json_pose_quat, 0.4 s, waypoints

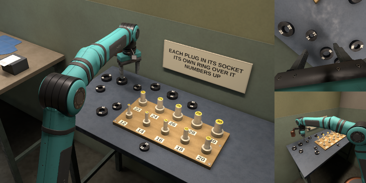R 856 139 62, 0 -1 -100, -87 49 0, 76. Camera -194 -516 830, 71 41 -58, 50 -86 0
{"arm": {"position": [0.856, 0.139, 0.062], "rotation": [0.001, 0.504, -0.864, 0.003], "gripper": 0.076}}

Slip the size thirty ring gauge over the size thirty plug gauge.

{"arm": {"position": [0.872, 0.201, 0.028], "rotation": [-0.002, 0.549, -0.836, 0.001]}}
